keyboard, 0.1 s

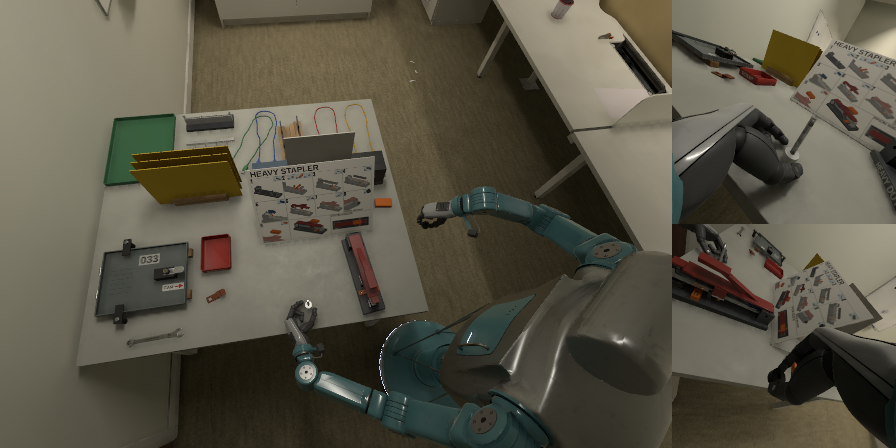R 356 975 460, 0 100 0, -96 0 29, 10, tips 15 30 124, 16 64 125, 6 45 62. L -46 1102 198, 41 42 81, 89 0 -45, 21, tips 15 -21 124, 15 -72 125, 6 -43 74. Base. Camera 1966, 4 91 42, 100 -5 0

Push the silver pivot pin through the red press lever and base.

R> x10 L> f1 w1 x6 index 0 1 0
